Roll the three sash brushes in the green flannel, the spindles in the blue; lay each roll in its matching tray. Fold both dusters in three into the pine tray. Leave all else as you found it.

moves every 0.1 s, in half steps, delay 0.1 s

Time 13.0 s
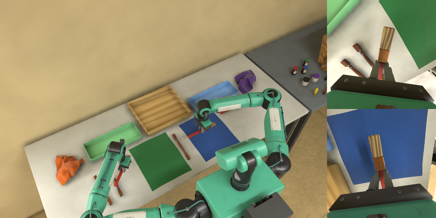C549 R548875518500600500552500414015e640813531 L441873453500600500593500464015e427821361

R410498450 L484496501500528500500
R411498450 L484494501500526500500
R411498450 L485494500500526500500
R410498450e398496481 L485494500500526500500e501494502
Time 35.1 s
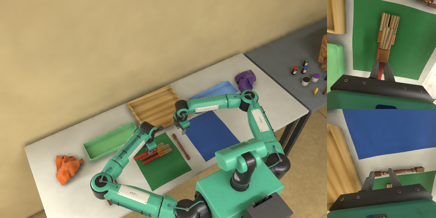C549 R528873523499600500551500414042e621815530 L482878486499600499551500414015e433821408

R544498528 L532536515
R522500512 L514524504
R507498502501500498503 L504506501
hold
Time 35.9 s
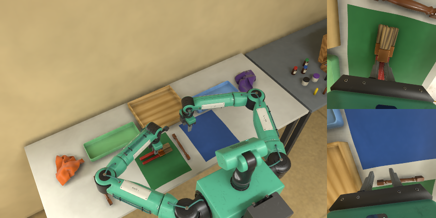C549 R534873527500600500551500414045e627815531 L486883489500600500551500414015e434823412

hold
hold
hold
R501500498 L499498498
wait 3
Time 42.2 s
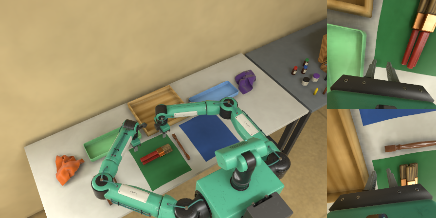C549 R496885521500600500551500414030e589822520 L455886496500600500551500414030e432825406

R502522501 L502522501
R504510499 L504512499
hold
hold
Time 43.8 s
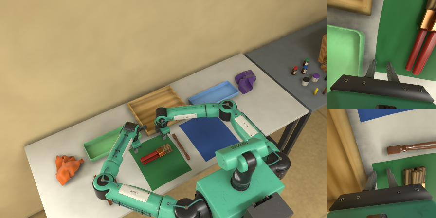C549 R496890521500600500551500414030e589825520 L455891497500600500551500414030e432827407

R502504499
R504504499500500500496 L503504497500500500496
R503504497
R505506494500500500492 L505504494500500500495
R505504494
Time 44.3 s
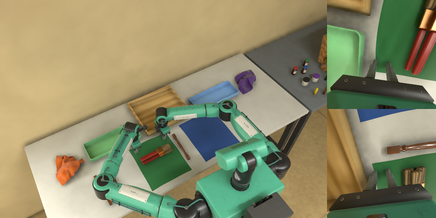C549 R496890521499600499551500414022e589825520 L455891496500600500551500414022e432827406

R506504494500500500496 L505504494500500500497
L505504494
R505504494500500500496 L505504494500500500496
R506504494 L505504494
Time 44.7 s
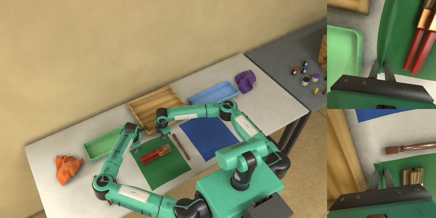C549 R497890520499600499551500414014e590825520 L456891496500600500551500414014e432827406

R506504494500500500496 L505504494500500500496
R505506494 L504506493
R505504494500500500497 L505504494500500500497
R506504494 L504504493
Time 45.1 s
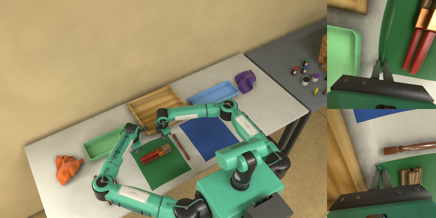C549 R497890519499600499551500414004e590825520 L456891495500600500551500414007e432827405

R505506494500500500495 L505506494
R505504494 L505506494
R505504494 L505504494
R505506496
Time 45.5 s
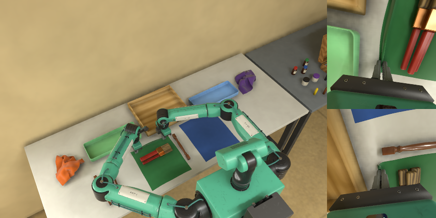C549 R498890519499600499551500414002e591825521 L457891494500600500551500414007e431827404

hold
hold
R504504499 L501506498
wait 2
L501504498
R504506499
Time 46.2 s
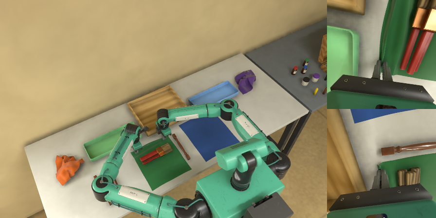C549 R498890518499600499551500414002e591825521 L457891494500600500551500414007e431827404

hold
L501506498
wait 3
L501504498
hold
hold
R504504499 L501506498
hold
hold
R502506499 L501504498
hold
hold
L499506498
R504504499
hold
R502506499
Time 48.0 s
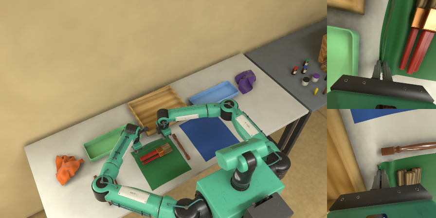C549 R498890518499600499551500414002e591825521 L457891494501600500551500414007e431827404

hold
hold
L501504498
R502504499
L499506498
hold
hold
R502506499
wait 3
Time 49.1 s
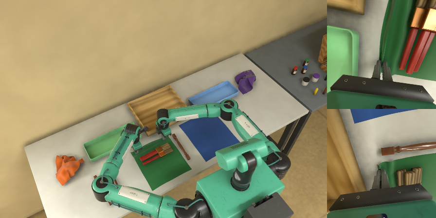C549 R498890518499600499551500414002e591825521 L457891494501600500551500414007e431827404

hold
R502504499
hold
hold
R502506499 L499504498
hold
hold
R502504499 L499506498
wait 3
R502506499
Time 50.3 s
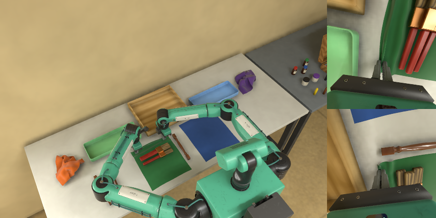C549 R498890518499600499551500414002e591825521 L457891494501600500551500414007e431827404

hold
hold
hold
R502504499
hold
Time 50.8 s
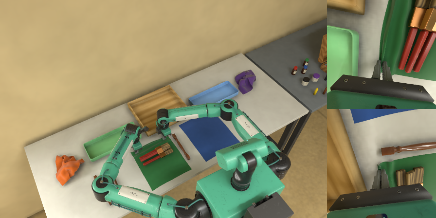C549 R498890518499600499551500414002e591825521 L457891494501600500551500414007e431827404

hold
R502502499 L499504498
L499502498
hold
R504500499
hold
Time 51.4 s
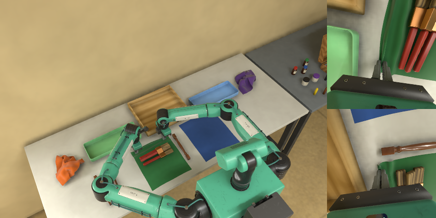C549 R498890518499600499551500414002e591825521 L457891494501600500551500414007e431827404

hold
R503496497502500499500 L503496497501500504500
R505490494504500501500 L503492495504500505500
R506484492509500503500 L506484492507500504500
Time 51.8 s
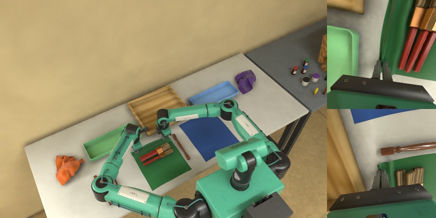C549 R498889518499600501551501414002e591824521 L457890494499600501551502414007e431827404

R509478489510500505500 L507476489510500505500
R510476486511500507500 L509474489511500507500
R509478489512500507500 L509478489511500507500
R509482487515500508500 L510482486513500509500
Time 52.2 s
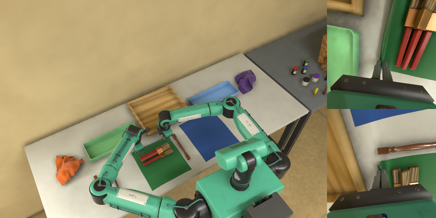C549 R500884515494599511551512415002e594820522 L459885491494599510550512414007e430825399

R510484484517500509500 L510484484516500510500
R512484484517500509500 L512484484518500511500
R514486483517500509500 L514486483518500511500
R513490481518500511500 L512488484518500511495
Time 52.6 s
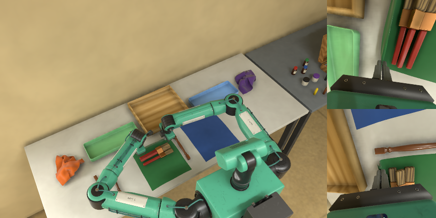C549 R502881512487596523549527417002e597816523 L461883488486596523549527417003e428824392

R513492481518500511500 L511492482518500511500
R513494481518500511500 L513494481520500511500
R511496482518500511500 L513498481520500511500
R512498484520500511500 L511498482518500511500
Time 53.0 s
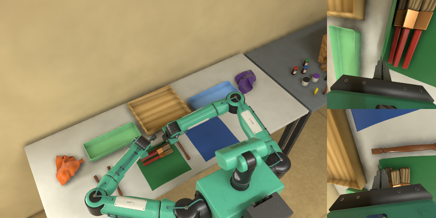C549 R504881508479591536546542422002e599813524 L463882484478591536546542422002e427825385

R512500484520500511500 L511498482518500511500
R513502481517500509500 L511500482518500511500
R513502481516500510500 L511502482516500510500
R512500484512500507500 L512502486511500507500e499502490
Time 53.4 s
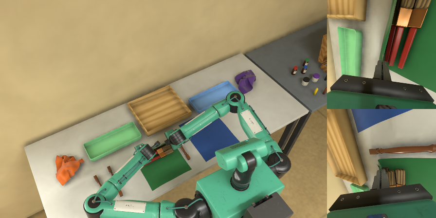C549 R506881505473584547543555428002e599812523 L465882481472584547542554428002e427827380

R509502489508500506500 L509500489508500506500
L505498494505500503500
L503500497
R504498499
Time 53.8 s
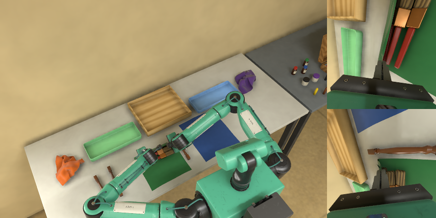C549 R506881504471582549541557429002e598812523 L465883480471582549542557429002e426827378

hold
hold
R502498499
hold
R503498497502498499500 L504498499501500502500
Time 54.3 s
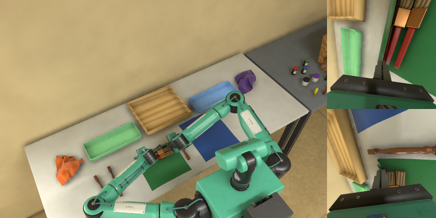C549 R506881504471582549541557429002e598812523 L465883480471582549542557429002e426827378

R505498496502498501500 L503498497502500501500
R506498494505500503500 L505498494505500503500
R508498491506500505500 L506496492506500505500
R507498489507500504500 L510498491506500505500
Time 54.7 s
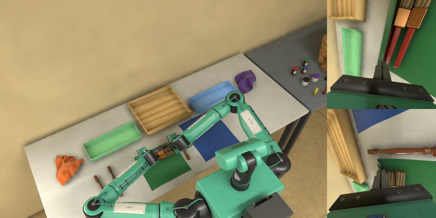C549 R507881503470580552541560431002e598812523 L466883479469580551541560431002e426828377

R510498491507500504500 L510498491507500504500
R508500491507500504500 L508498491507500504500
R508500493 L506498492505500503500
R505498496503500503500 L505498494502500501500
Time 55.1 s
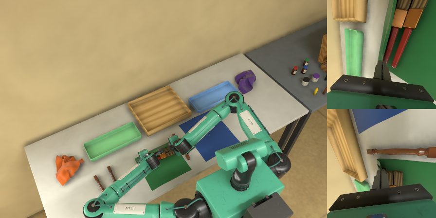C549 R508882501468577555540564434002e597812523 L467883477467577555539564434002e426829376

hold
R504498499
hold
hold
hold
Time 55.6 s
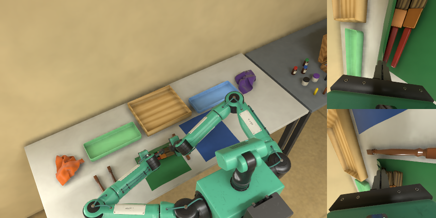C549 R508882501467576556539565434002e598812523 L467883477467577555539564434002e426829376

R501498498500500500510 L502496499501500502510
R501496498500500500509 L503496497501500502509
R503494497 L503494497
R503494497500500500507 L505494496502500499507
R505492494 L506492494
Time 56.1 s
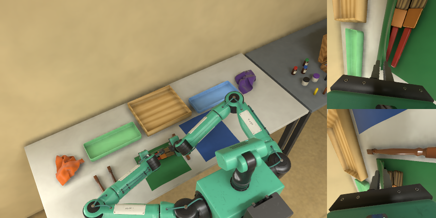C549 R508881501467576556539565434011e597811523 L467882477467576555539565434011e426829375

R507492489500500500507 L509492489500500500505
R513490481 L512490484
R516490476498500499500 L514488479
R516488476493500496500 L515488474494500495500
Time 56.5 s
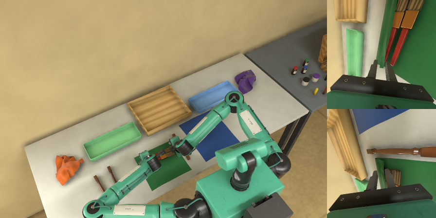C549 R510880498467577555539564434023e597810523 L469881474467576556539565434023e426829374

R516488476488500493504e507488502 L517488474488500493504
R518486476484500490500 L517486474483500491500
R517486474483500491500 L518484476483500491500
R517486474482500489500 L516484476482500489500
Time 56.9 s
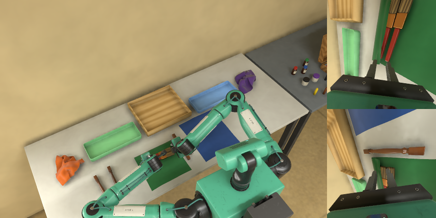C549 R513877492472584546543554428027e599808523 L472878468472584547543555428027e426826373

R516486476482500489503 L518486476482500489503
R513488479485500492500 L514488479485500492500
R510492484490500495500 L512492484488500495500
R508494491495500497500 L506494492
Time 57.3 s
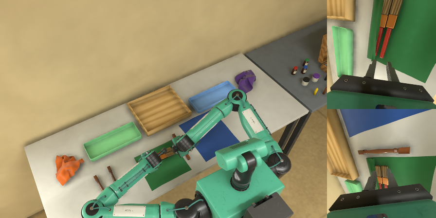C549 R516875488478590537547543423030e600808523 L475876464477590538546544422030e426824373

L504496499498500499500
L502498499
hold
hold
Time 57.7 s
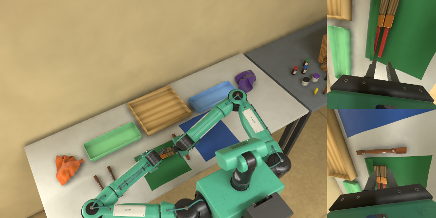C549 R516874488478591536547542422030e600808524 L475876464478591536546543422030e426824374

hold
hold
hold
R502500501
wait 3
R515498508495502497497 L508498506495500497500
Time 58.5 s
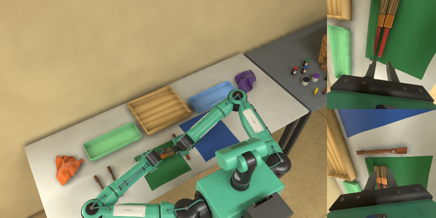C549 R516875488478591536547542422030e600808524 L475876464478591536546542422030e426824374

R527498519490502495500 L515500516489502493496
R540498534485500492497 L525502528482504489500
R550500541482500489492 L531502532475506487496
R555500544479500487500 L534502536473506485500
